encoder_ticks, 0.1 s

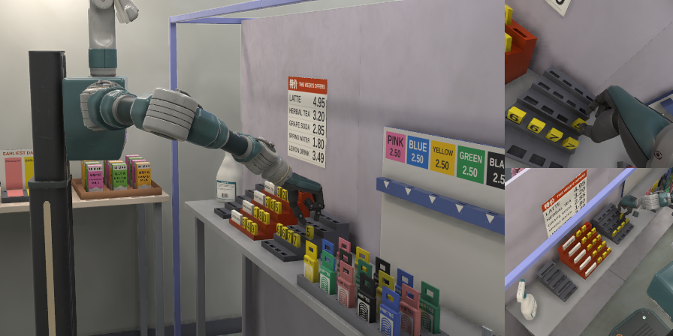R joints 96 64 -117 111 36 -35 67, 576 -216 101, 20 5 -98, 96 21 20, 10, tips 15 29 124, 15 65 126, 7 44 74, -10 40 66, -21 39 60. Torso joints 621. Base. Camera 219 -1996 519, 12 98 -16, 99 -12 0
3138,2779,712,3313,2455,1646,2814,10,15,29,124,15,65,126,7,44,74,-10,40,66,-21,39,60,621,0,0,2048

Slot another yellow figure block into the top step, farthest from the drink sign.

3134,2780,712,3309,2453,1649,2813,10,15,29,124,15,65,126,7,44,73,-10,41,66,-21,39,60,622,0,0,2048
